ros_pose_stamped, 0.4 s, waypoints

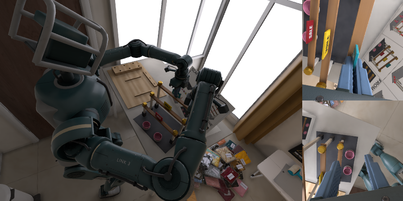R 458 -218 379, 1 0 -100, -71 -70 0, 41. L 533 27 264, 1 -1 -100, 92 40 1, 3. Base. Camera 158 -492 869, 26 62 -74, 95 -31 8
right_pose: {position: {x: 0.4584, y: -0.2178, z: 0.3794}, orientation: {x: -0.922, y: 0.386, z: -0.003, w: 0.001}}
right_gripper: {position: 0.0407}
left_pose: {position: {x: 0.5326, y: 0.0272, z: 0.2642}, orientation: {x: 0.548, y: 0.837, z: -0.002, w: 0.009}}
left_gripper: {position: 0.0031}
base: {forward: 0.0000, left: 0.0000, turn_left: 0.000}

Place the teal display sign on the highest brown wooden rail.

right_pose: {position: {x: 0.4583, y: -0.2180, z: 0.3792}, orientation: {x: -0.922, y: 0.386, z: -0.003, w: 0.001}}
left_pose: {position: {x: 0.5326, y: 0.0272, z: 0.2574}, orientation: {x: 0.550, y: 0.835, z: -0.002, w: 0.008}}
left_gripper: {position: 0.0000}
base: {forward: 0.0000, left: 0.0001, turn_left: 0.000}
